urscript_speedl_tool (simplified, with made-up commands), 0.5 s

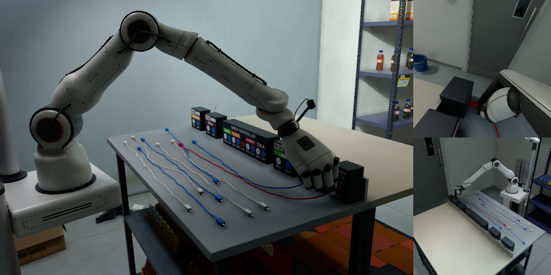R 330 446 957, 33 93 17, 36 5 -93, 0, tips 18 56 177, 23 76 179, 9 64 89, -14 61 80, -31 60 72. Base. Camera 492, -1 28 96, 100 4 0

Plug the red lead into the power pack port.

speedl(in_tool([-0.013, 0.004, -0.007, 0.00, 0.00, 0.00]), a=5)
rq_move(255)
set_thumb([-0.001, -0.017, 0.005])
set_index([-0.003, 0.021, 0.007])
set_middle([0.000, -0.004, 0.006])
set_ring([0.000, -0.004, 0.006])
set_little([0.001, -0.003, 0.006])
set_base([0.000, 0.000, 0.000])
